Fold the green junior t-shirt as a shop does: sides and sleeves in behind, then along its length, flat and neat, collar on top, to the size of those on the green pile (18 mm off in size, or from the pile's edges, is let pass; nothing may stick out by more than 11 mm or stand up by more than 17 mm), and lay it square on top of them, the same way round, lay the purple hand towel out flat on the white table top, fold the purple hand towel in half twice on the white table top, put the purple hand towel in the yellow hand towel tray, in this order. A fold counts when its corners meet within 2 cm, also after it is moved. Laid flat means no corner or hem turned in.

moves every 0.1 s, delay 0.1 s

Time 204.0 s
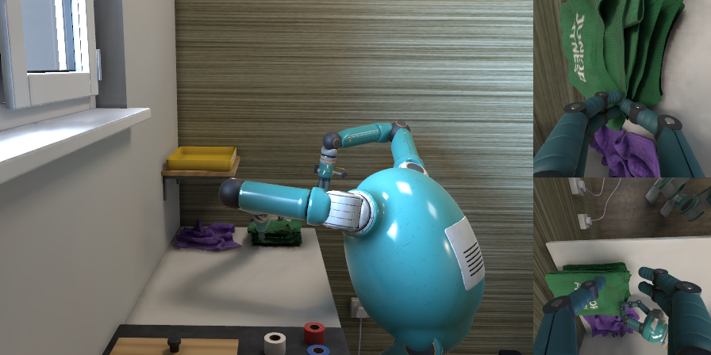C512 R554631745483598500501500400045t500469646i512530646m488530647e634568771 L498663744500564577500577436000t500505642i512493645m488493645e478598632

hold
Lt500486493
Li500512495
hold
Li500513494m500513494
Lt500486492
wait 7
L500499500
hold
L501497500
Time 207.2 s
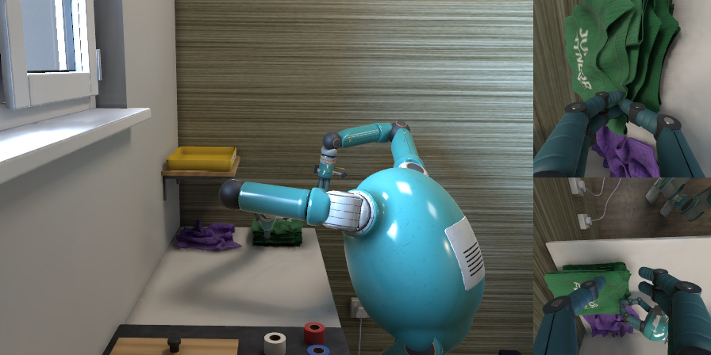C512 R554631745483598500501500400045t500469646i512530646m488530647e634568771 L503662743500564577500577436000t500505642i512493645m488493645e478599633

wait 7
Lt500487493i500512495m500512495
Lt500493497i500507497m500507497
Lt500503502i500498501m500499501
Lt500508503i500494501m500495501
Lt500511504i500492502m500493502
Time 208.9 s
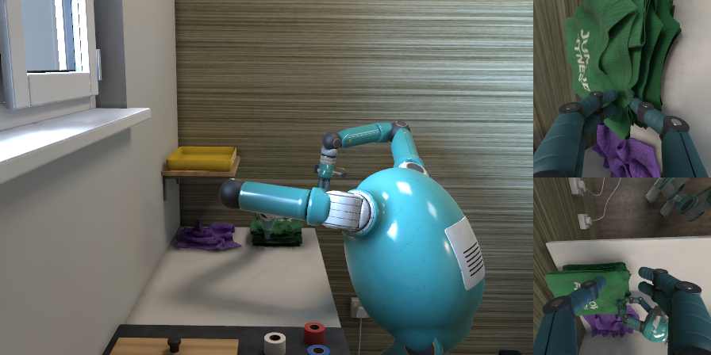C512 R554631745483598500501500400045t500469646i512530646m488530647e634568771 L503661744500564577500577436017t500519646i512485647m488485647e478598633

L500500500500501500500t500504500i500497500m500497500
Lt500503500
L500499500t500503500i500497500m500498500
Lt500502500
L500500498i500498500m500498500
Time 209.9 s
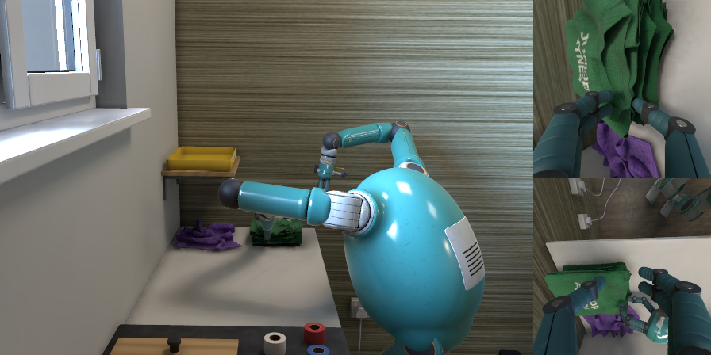C512 R554631745483598500501500400045t500469646i512530646m488530647e634568771 L503661741501564577500577436027t500524646i512479647m488480647e478598631

L500500491i500498500m500498500
L500499492t500499500
L499500493
L500500494
hold
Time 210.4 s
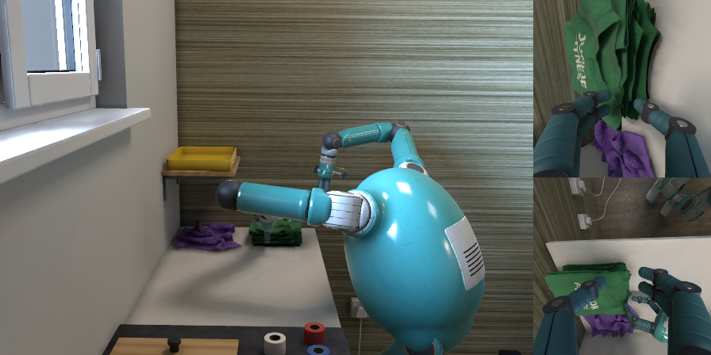C512 R554631745483598500501500400045t500469646i512530646m488530647e634568771 L503661736501564577500577436030t500524646i512477647m488477647e476598626

L500500499
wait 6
L499499500
L498498500499500500500
L496496500
L495494501498499501500i500499500m500499500
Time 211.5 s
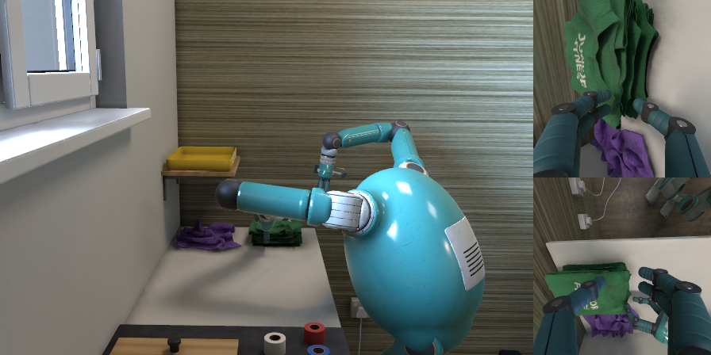C512 R554631745483598500501500400045t500469646i512530646m488530647e634568771 L503660736501565576500576435030t500524646i512477647m488477647e476596626

L494494501
L495494502498500500500
L494494502498500500500
L495494503498500500500
L495496505498500500500
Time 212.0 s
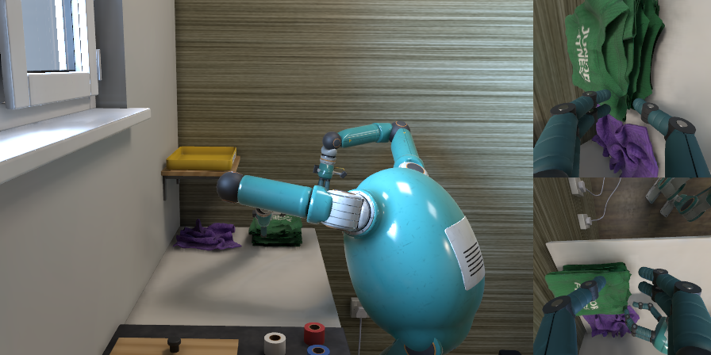C512 R554631745483598500501500400045t500469646i512530646m488530647e634568771 L499657737499567574500574433031t500524646i512477647m488477647e477590627

L496497506498500500500t500501500
L496497507498500500500
L497497508498500500500
L497498509498500500500e506491512
L497499508
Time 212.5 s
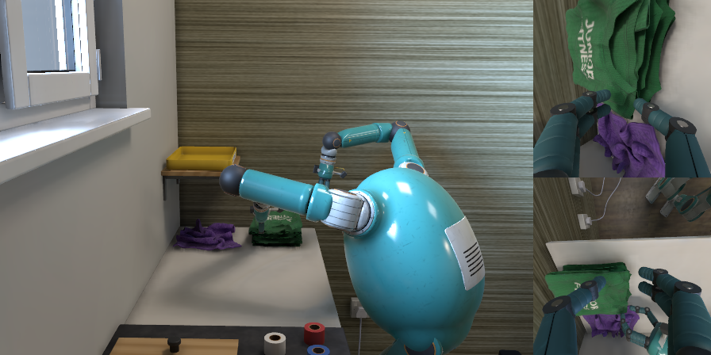C512 R554631745483598500501500400045t500469646i512530646m488530647e634568771 L497655740500570571500571430031t500525646i512476647m488477647e479587631

L499498506499500500500
L499501503
L499500502
hold
hold
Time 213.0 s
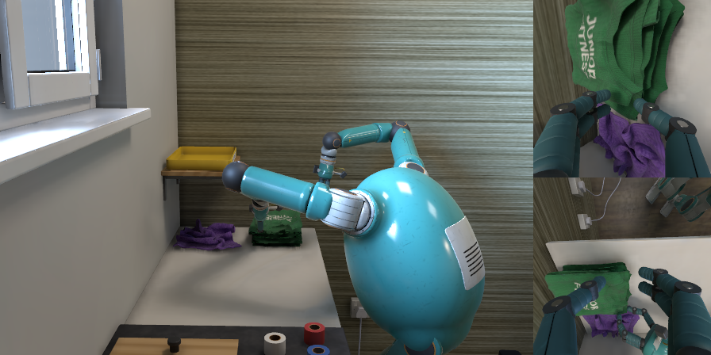C512 R554631745483598500501500400045t500469646i512530646m488530647e634568771 L497655743500571570500570429031t500525646i512476647m488476647e481585634

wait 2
L500501500
L500502500
L499504501
L498505502
L499505502
L499504502
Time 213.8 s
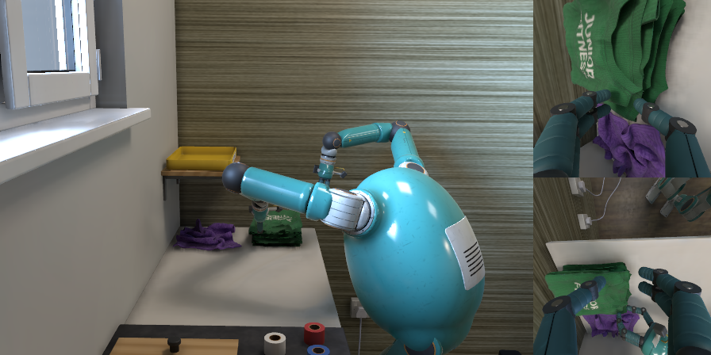C512 R554631745483598500501500400045t500469646i512530646m488530647e634568771 L496657743500571570500570429031t500525646i512476647m488476647e481586635

L499503502
L500503503
L500502504
L500502505
L500501504
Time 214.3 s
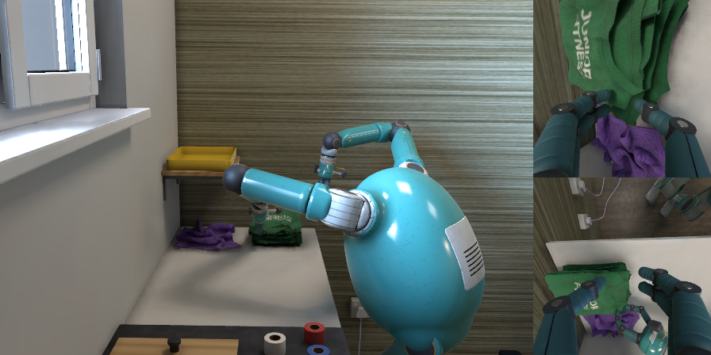C512 R554631745483598500501500400045t500469646i512530646m488530647e634568771 L496658745500571570500570429031t500525646i512476647m488476647e481588637

L500501503
hold
L500500500
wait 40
L500500501
L500500502
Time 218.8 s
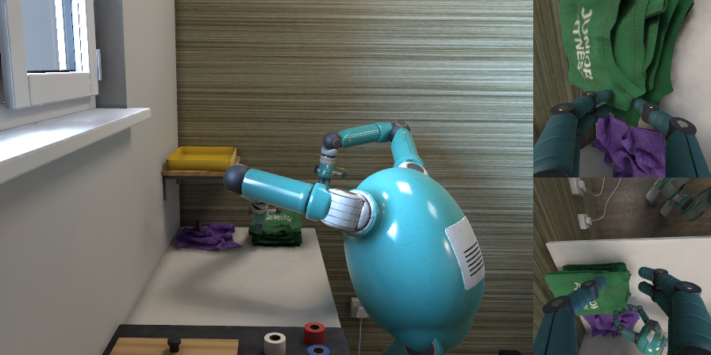C512 R554631745483598500501500400045t500469646i512530646m488530647e634568771 L496659746500571570500570429031t500525646i512476647m488476647e481588637

L500499503
L500499505
L500500506501500500500t500499500
L501500505
L500500504
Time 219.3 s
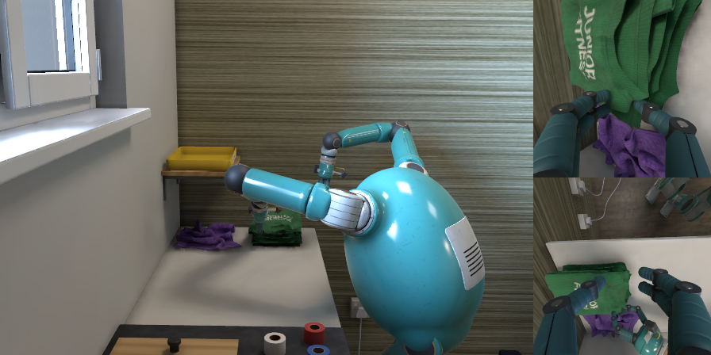C512 R554631745483598500501500400045t500469646i512530646m488530647e634568771 L496659748500571571500571429031t500525646i512476647m488476647e482588639

L500500503
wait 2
Lt500499500i500501500m500501500
Lt500496499i500504499m500504499
Lt500497500i500504500m500504500
L500500501t500496499i500504499m500503499
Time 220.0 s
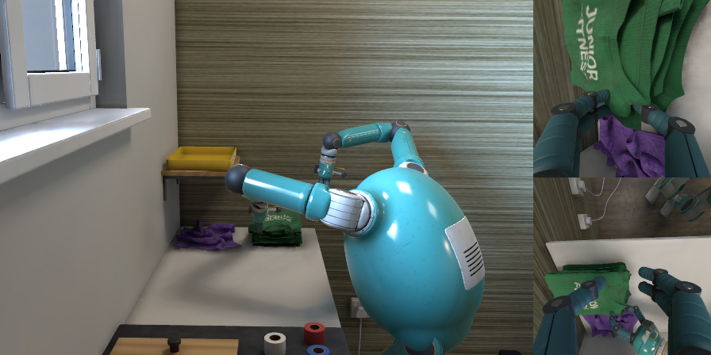C512 R554631745483598500501500400045t500469646i512530646m488530647e634568771 L496659749500570571500571430027t500522645i512478647m488478647e482589640

Lt500492497i500507498m500507498
Lt500487496i500510497m500510497
Lt500488496i500509497m500510497
L500501500t500490497i500508498m500508498
Lt500493497i500507498m500507498
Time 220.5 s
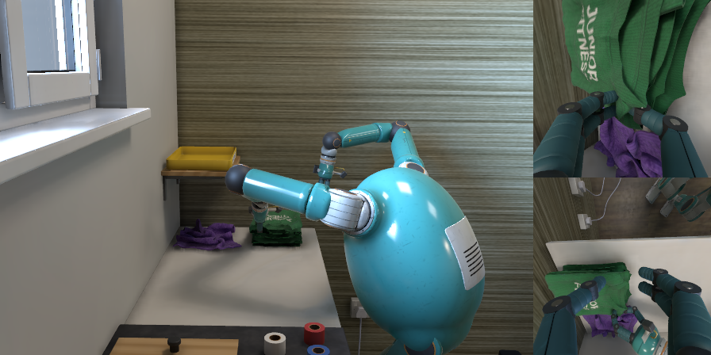C512 R554631745483598500501500400045t500469646i512530646m488530647e634568771 L496659749500570571500571430005t500510642i512488644m488488644e482589640

Lt500494499i500506499m500505499
L500501500t500492497i500507498m500507498
L500502499t500490496i500508497m500508497
Lt500488494i500511496m500511496
L500502500t500486493i500512495m500512495
L500502500
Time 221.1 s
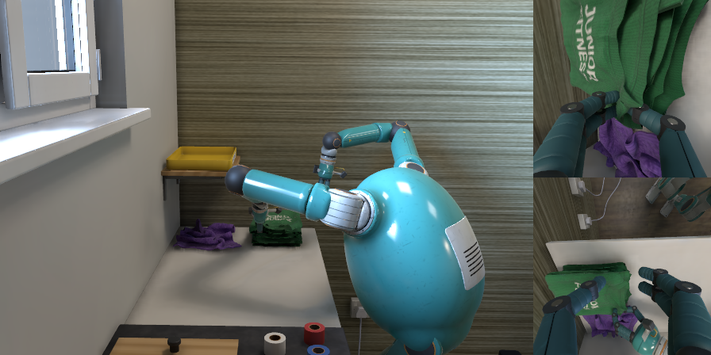C512 R554631745483598500501500400045t500469646i512530646m488530647e634568771 L496659749500570571500571430002t500509642i512490645m488490644e482589640

L500502500t500485493i500512495
hold
L500501500i500513495
L500501500m500512495
hold
Lt500485492m500513495
hold
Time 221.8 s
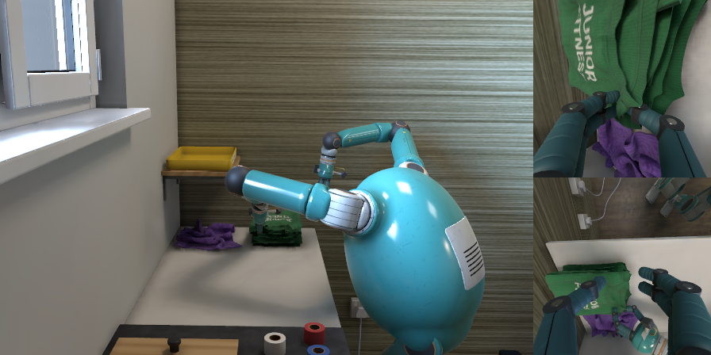C512 R554631745483598500501500400045t500469646i512530646m488530647e634568771 L496660749500570571500571430002t500509643i512490645m488491645e482590640

hold
Lt500484492i500514494
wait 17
L499498499
L499495499
L499493499
L500493498
L500493498
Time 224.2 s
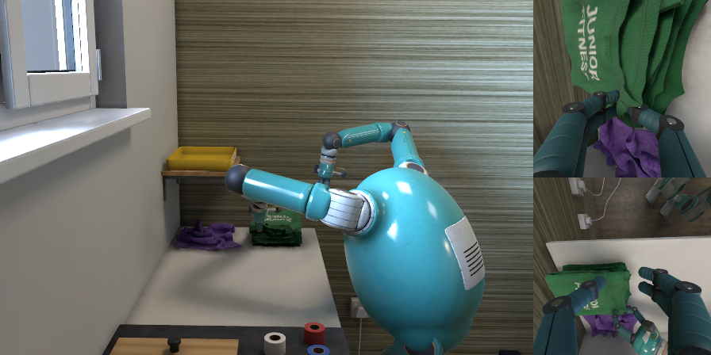C512 R554631745483598500501500400045t500469646i512530646m488530647e634568771 L496658749500570571500571430001t500509643i512490645m488490645e482589639

L499492499
L499492499
L499493499
L499493499
L499494499
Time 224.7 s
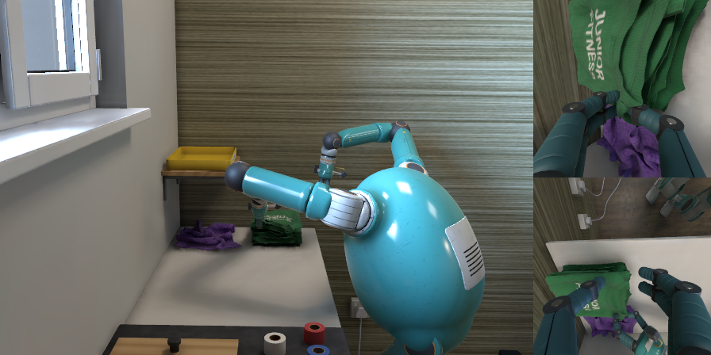C512 R554631745483598500501500400045t500469646i512530646m488530647e634568771 L495654748500570571500571430001t500509643i512490645m488490645e482586638

L500496499
L500499499
hold
hold
hold
L500500500
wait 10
L500499500t500485493i500513495m500512495
L500498501t500493497i500506498m500506498
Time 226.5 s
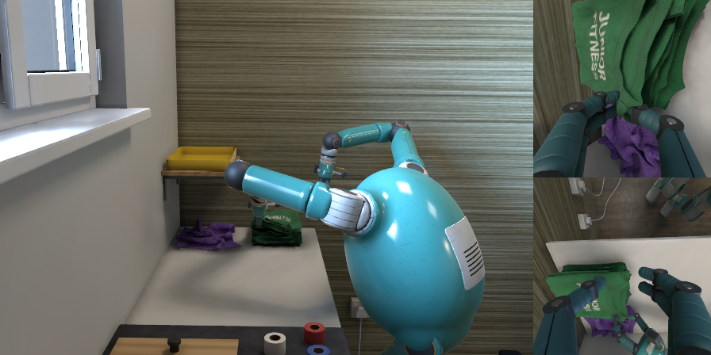C512 R554631745483598500501500400045t500469646i512530646m488530647e634568771 L495653748500570571500571430001t500509643i512490645m488490645e482585637

L500498502t500503501i500498500m500498501
L500497502t500509502i500493501m500493501
L500497502t500510502i500492501m500492501
L500497502t500509502i500493501
L500497502t500505501i500495501m500495501
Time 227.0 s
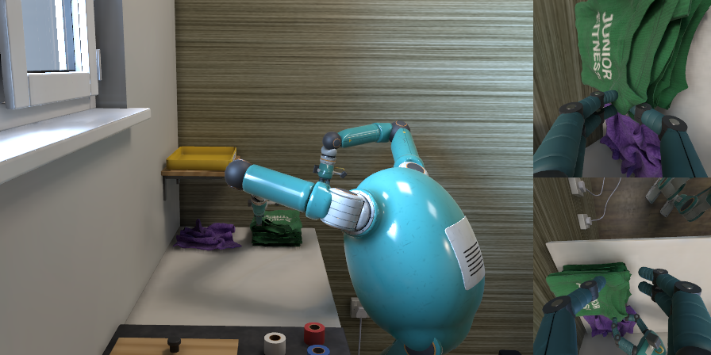C512 R554631745483598500501500400045t500469646i512530646m488530647e634568771 L495652748500570571500571430013t500516645i512485646m488485646e482584638

L499497502t500503500i500497500
L500497501499500499500m500498500
L500498501
hold
hold
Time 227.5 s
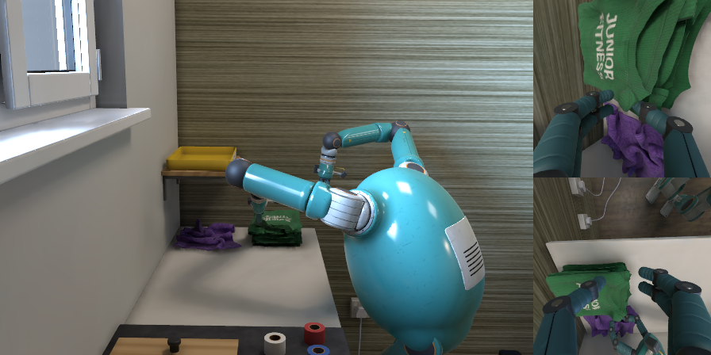C512 R554631745483598500501500400045t500469646i512530646m488530647e634568771 L495650749500571570501570429024t500521646i512480647m488480647e483584639

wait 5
Lt500499500m500501500
hold
L500501499t500498500i500501500
Lt500494498i500505499m500504499
L500502499t500499500i500501500m500501500
Lt500493498i500505499m500505499
L500502499500500501500t500499501i500502501m500502501
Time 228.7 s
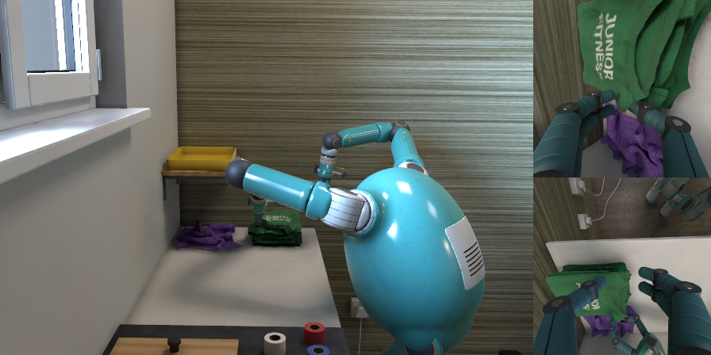C512 R554631745483598500501500400045t500469646i512530646m488530647e634568771 L495651749500571570500570429018t500518645i512483646m488483646e483584638

Lt500497501i500504501m500504501
L500502499t500498501i500504500m500504500
L500502499t500499499i500502499m500502499
L500502499t500492497i500507498m500506498
L500501499t500496500i500505500m500504500
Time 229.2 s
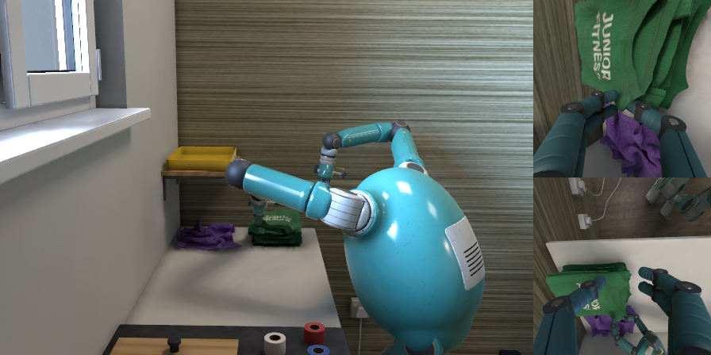C512 R554631745483598500501500400045t500469646i512530646m488530647e634568771 L495652749500571571500571429009t500514645i512487646m488487646e483584638

L500501499
L500501500t500499502i500503501m500503501
Lt500497501i500504501m500504501
Lt500496500i500505500m500505500
Lt500495500i500506500m500505500
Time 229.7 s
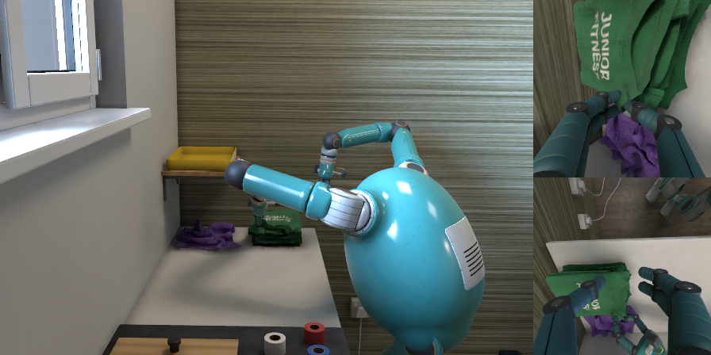C512 R554631745483598500501500400045t500469646i512530646m488530647e634568771 L495652748500571571500571429000t500509646i512493647m488492647e483584638

Lt500494499i500506499m500506499
Lt500497499i500504499m500505499
Lt500488494i500511495m500510496
Lt500480489i500517491m500516492
Lt500474486i500521489m500519490
Lt500475486m500519490
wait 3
L499500499
L499499499e500497498
L498497499e501494499
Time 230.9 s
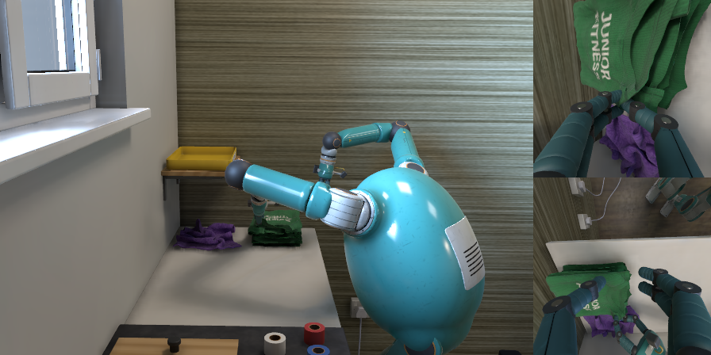C512 R554631745483598500501500400045t500469646i512530646m488530647e634568771 L495652748500571570500570429000t500507646i512495648m488496647e483584638

L497495499
L497495499
L497495499
L497496499
L497496499
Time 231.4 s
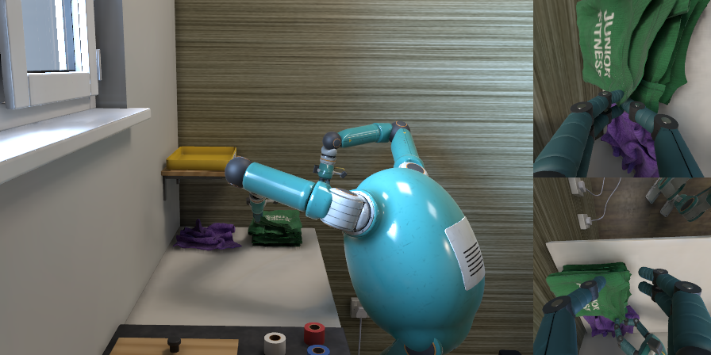C512 R554631745483598500501500400045t500469646i512530646m488530647e634568771 L493650748500571570500570429000t500507646i512495648m488496647e483582637

L498496499
L499497499
hold
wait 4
L499502500
L499504500499500500500
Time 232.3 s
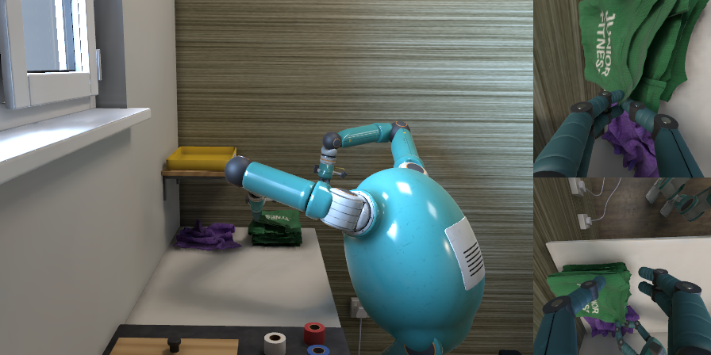C512 R554631745483598500501500400045t500469646i512530646m488530647e634568771 L493648747500571570500570429000t500507646i512495648m488496647e482582636

L500507499497501500500
L500509499496501500500
L500511500495500500500
L500511501494500500500
L499511500494500500500
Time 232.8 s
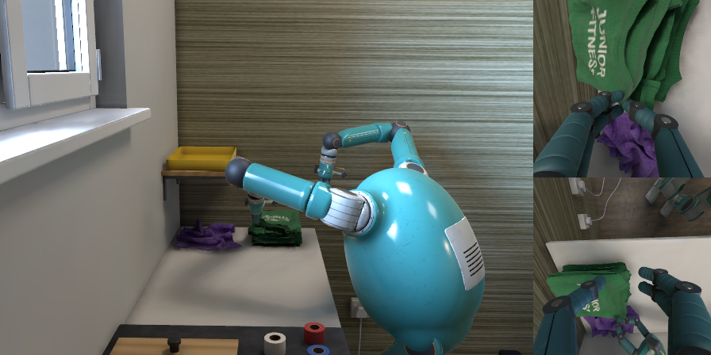C512 R554631745483598500501500400045t500469646i512530646m488530647e634568771 L493653747500576565500565424000t500507646i512495648m488496647e483584639

L500510500495500500500
L501510500496500500500
L500510499497500500500
L501509499
L501508500
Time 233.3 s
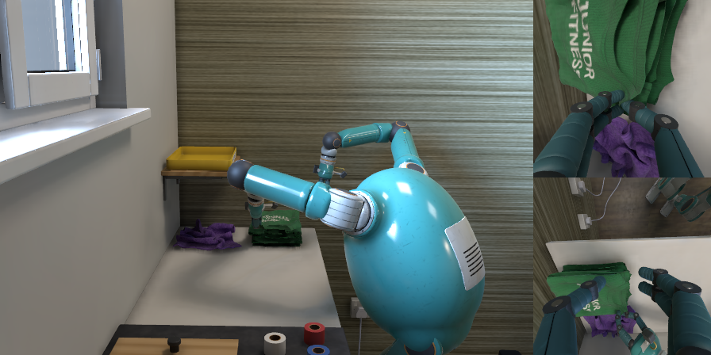C512 R554631745483598500501500400045t500469646i512530646m488530647e634568771 L493658747500580560500560420000t500507646i512495648m488496647e484586642

L501506500
hold
L501501500
L502501500
L503501500
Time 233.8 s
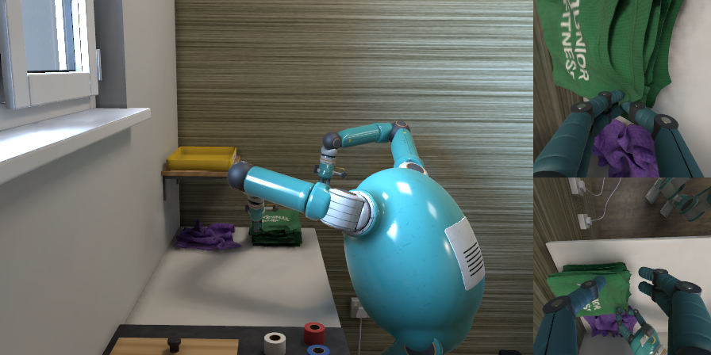C512 R554631745483598500501500400045t500469646i512530646m488530647e634568771 L493661746500580559500559420000t500507646i512495648m488496647e484587642

L503500500
L504500500
L506500500
L506501500
L505501500
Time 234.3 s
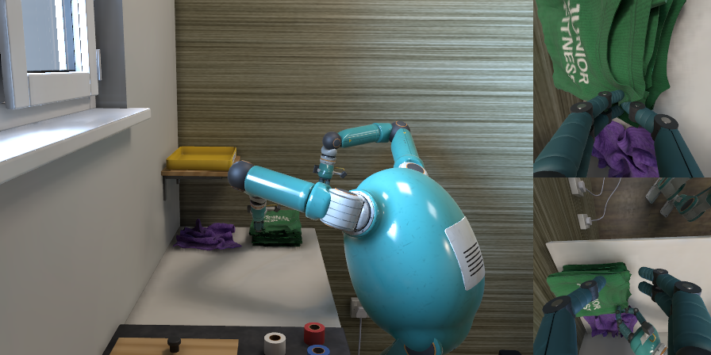C512 R554631745483598500501500400045t500469646i512530646m488530647e634568771 L495661746500580559499559420000t500507646i512495648m488496647e484586643

L505501499
L506500499
L506500500
L506500500
L506500500e503496504
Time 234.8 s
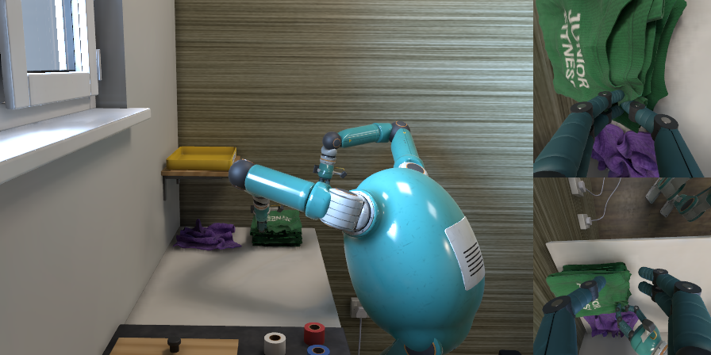C512 R554631745483598500501500400045t500469646i512530646m488530647e634568771 L498661746500580559500559420000t500507646i512495648m488496647e485585643

L505500500
L506500500
L506501500
L505500500
L504500500
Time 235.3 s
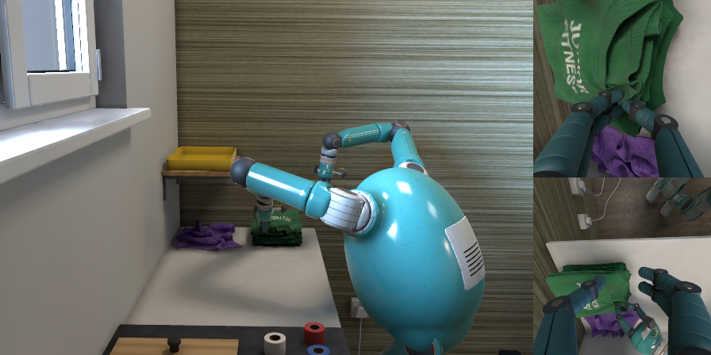C512 R554631745483598500501500400045t500469646i512530646m488530647e634568771 L501661746500580560499560420000t500507646i512495648m488496647e486584645

hold
L502500500
hold
hold
hold
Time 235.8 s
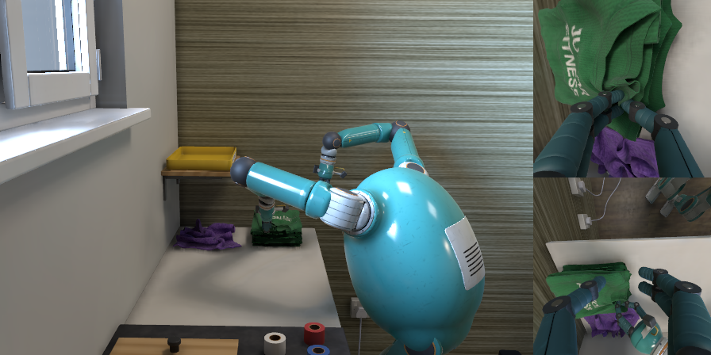C512 R554631745483598500501500400045t500469646i512530646m488530647e634568771 L503661746500580560500560420000t500507646i512495648m488496647e486584645

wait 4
L500499500
L500497500
L500493501
L500490501499499500500
L500488501
L500486501
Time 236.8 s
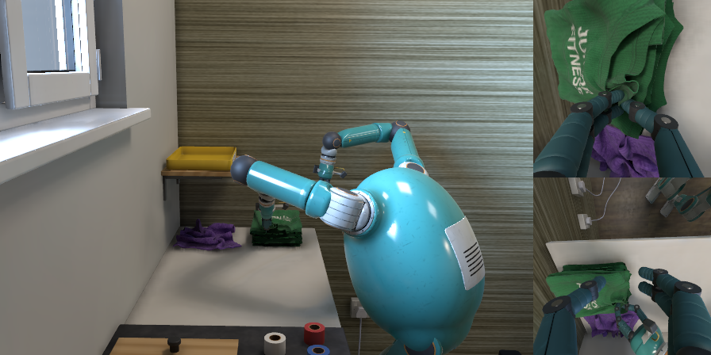C512 R554631745483598500501500400045t500469646i512530646m488530647e634568771 L503658746500581559500559419000t500507646i512495648m488496647e486582645

L499487501
L499489501
L497491501
L495491501
L492492500
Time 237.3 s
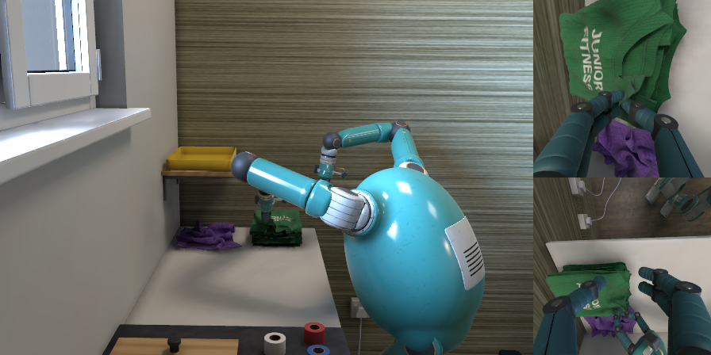C512 R554631745483598500501500400045t500469646i512530646m488530647e634568771 L502652747500581559500559419000t500507646i512495648m488496647e487580644

L490493500
L487494500
L485495501
L485496501
L488498500
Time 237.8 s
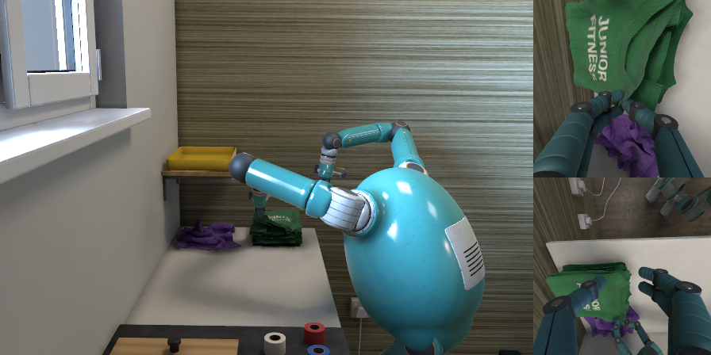C512 R554631745483598500501500400045t500469646i512530646m488530647e634568771 L494648747500581559500559419000t500507646i512495648m488496647e485580641

L491499500
L494499500
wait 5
L500500500
hold
hold
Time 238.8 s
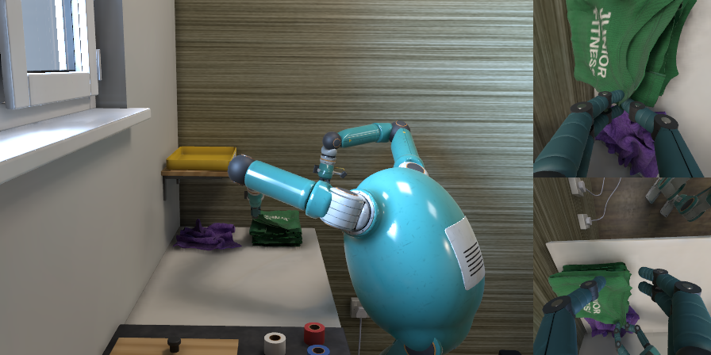C512 R554631745483598500501500400045t500469646i512530646m488530647e634568771 L492648747500581559500559419000t500507646i512495648m488496647e485581641

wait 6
L499502500
L498505500
L497509499e500502502
L496512499
L496513499
L496513499
